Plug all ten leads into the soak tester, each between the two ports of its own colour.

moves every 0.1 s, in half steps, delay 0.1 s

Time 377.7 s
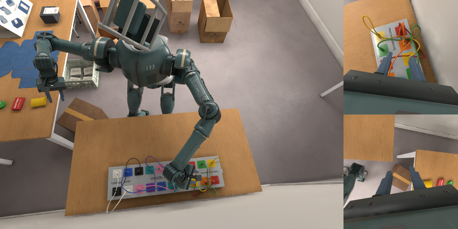C565 R357700354482593467413469462042e335677433 L538725262558582498464522409041e546664323

L509482543514532509500
L511482543514534509500
L513482542514534509500
L513482542512534508500
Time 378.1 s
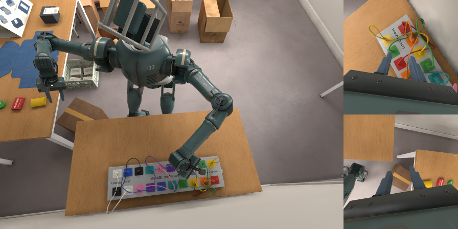C565 R357700354482593467413469462042e335677433 L540720272550586493441528424041e559659330

L511484543512534508500
L512484545512536508500
L512484545511536506500
L513482542510536506500
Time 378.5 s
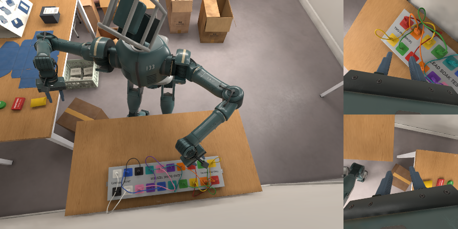C565 R357700354482593467413469462042e335677433 L543716281543589487422530446041e571657339

L513482542510536506500
L512482545509536504500
L511484543507536505500
L511482543507536505500
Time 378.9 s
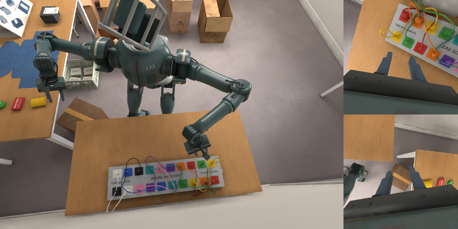C565 R357700354482593467413469462042e335677433 L545712291536592482409530471041e581658349

L513482542507536503500
L511484543507536503500
L511484543505536503500
L512482545502538502500
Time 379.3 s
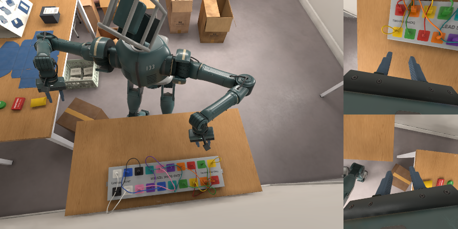C565 R357700354482593467413469462042e335677433 L548709299529593478404528495041e590662359

L514482544502538500500
L513482542502538500500
L511484543502538502500
L511484543502538500500
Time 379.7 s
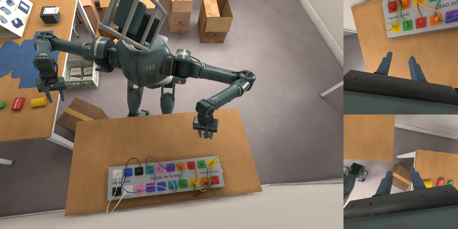C565 R357700354482593467413469462042e335677433 L551705310520594471408528527041e596669371

L511482543500538498500
L510484539500536498500
L510486535500536498500
L508488527498534498500
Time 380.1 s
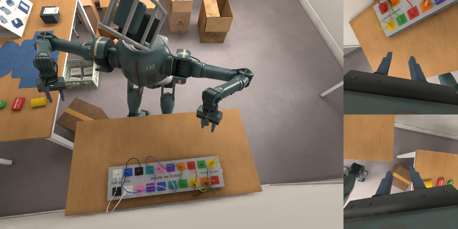C565 R357700354482593467413469462042e335677433 L553701319512593466419529551041e599678381

L506492519498526498500e501532522
L504496509500516498500
hold
hold
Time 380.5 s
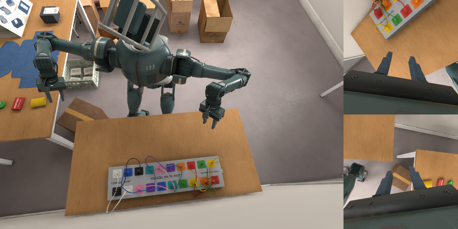C565 R357700354482593467413469462042e335677433 L554699322507593463429531564041e600684386

hold
hold
hold
hold
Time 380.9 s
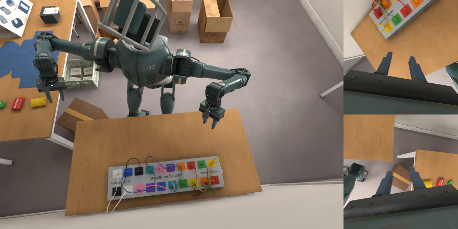C565 R357700354482593467413469462042e335677433 L554699322507593463429531564041e600684386

hold
hold
hold
hold
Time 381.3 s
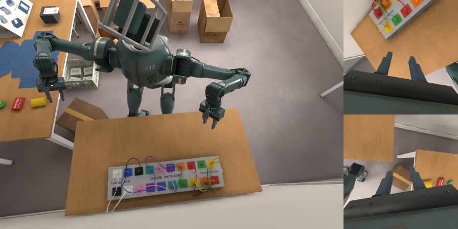C565 R357700354482593467413469462042e335677433 L554699322507593463429531564041e600684386

done
